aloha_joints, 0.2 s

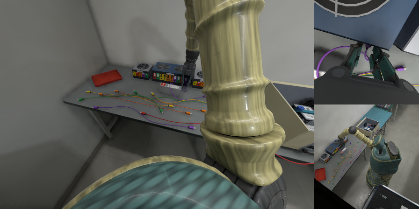R joints 144 4 -35 109 27 -42 -9, 625 -536 58, 0 1 -100, -68 -73 -1, 29. Torso joints 478. Base. Head -27 46. Camera 122 -37 527, 61 -31 -72, -45 -89 0
[2.510, 0.068, -0.614, 1.900, 0.470, -0.737, -0.157, 0.25, 0.478, 0.000, 0.000, 0.000, -0.469, 0.810]

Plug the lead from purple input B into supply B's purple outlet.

[2.523, 0.060, -0.620, 1.899, 0.464, -0.751, -0.153, 0.25, 0.478, 0.000, 0.000, 0.000, -0.466, 0.810]
